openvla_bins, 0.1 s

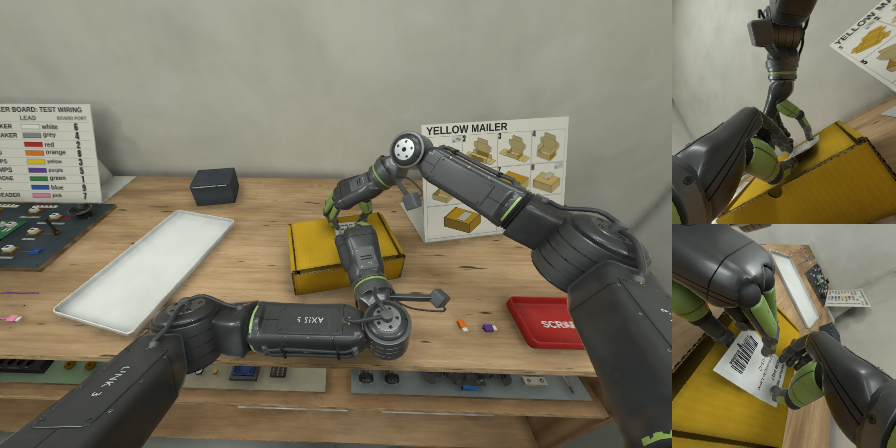R 28 -2 624, -6 60 80, -99 4 -10, 39, tips 15 20 124, 21 73 125, 4 74 125, -13 74 122, -27 76 109. L 42 35 562, -17 -6 98, 12 99 8, 14, tips 16 -25 124, 15 -66 126, 7 -43 69, -10 -41 61, -22 -40 55. Base. Head -2 39. Camera 483, 0 -78 -63

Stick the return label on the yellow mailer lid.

128 128 128 128 128 128 107 128 128 128 128 128 128 128 128 128 128 128 128 128 128 128 128 128 127 119 129 127 53 128 128 128 128 128 128 128 128 128 128 128 128 128 128 129 128 128 128 128 128
